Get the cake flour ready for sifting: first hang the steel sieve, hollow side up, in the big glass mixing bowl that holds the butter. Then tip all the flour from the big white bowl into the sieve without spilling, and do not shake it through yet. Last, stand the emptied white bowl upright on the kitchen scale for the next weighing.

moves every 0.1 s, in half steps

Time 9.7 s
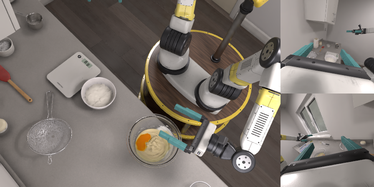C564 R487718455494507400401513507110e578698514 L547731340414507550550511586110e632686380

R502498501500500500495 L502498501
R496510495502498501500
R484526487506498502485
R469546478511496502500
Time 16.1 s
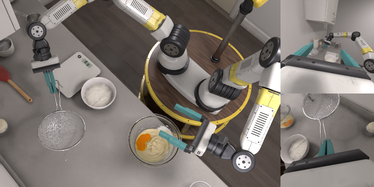C564 R436796392523573436405501468003e490733488 L547731341414507550550511586110e633685380

R577432495507490500500
R590446494507490500500
R597462494506490499500
R603474492506490499500
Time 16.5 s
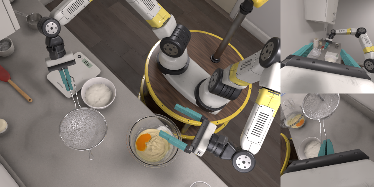C564 R454785390527577442408503461003e500719489 L547731341414507550550511586110e633685380

R603482492506492499500
R604484494506492499500
R604486494506492499500
R604488494507492500500
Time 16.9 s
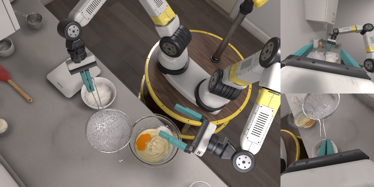C564 R480781388530581449411505455003e513707490 L547731341414507550550511586110e633685380

R604486494506492502500
R604488494504492500500
R604494494506492499500
R603500492506492499500
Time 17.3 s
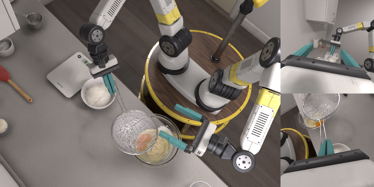C564 R502780387532584455413506451003e527697487 L547731341414507550550511586110e633685380

R597512494506492499500
R589522495504494498500
R566524497501496498500
R542520501
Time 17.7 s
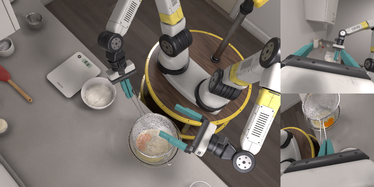C564 R519785385533585459415508448003e535692484 L547731340414507550550511586110e633685380

R521510501
R509502501
hold
L502498501
R501500503
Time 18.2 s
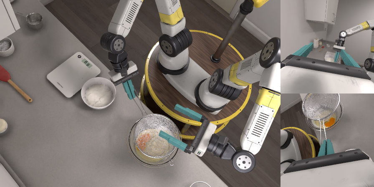C564 R520786385534585459415508448003e536692484 L547731340414507550550511586110e633685380

R501512503
R502526501
R503540502
R503548502
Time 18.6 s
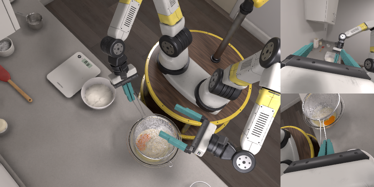C564 R521793385534585459415508448003e533693483 L547731340413507550550511586110e633685380

R501542503
R501530503497498501500
R503522502
R502516501500500500510
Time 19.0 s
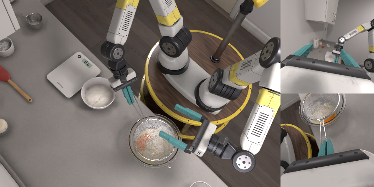C564 R521800385534585459416508447003e527696483 L547731340413507550550511586110e633685380

hold
R501500503
hold
R502498501
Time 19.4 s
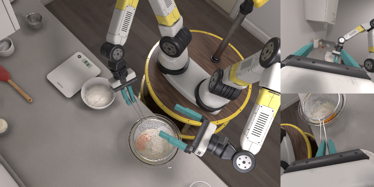C564 R521801386534585459416508447013e526696482 L547731340414507550550511586110e633685380

hold
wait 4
R501500503
hold
hold
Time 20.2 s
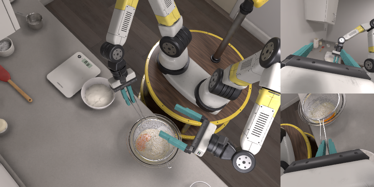C564 R520801386534584459416508447013e526696482 L547731340414507550550511586110e633685380

hold
R497482508
R492462516
R485446526497502501500
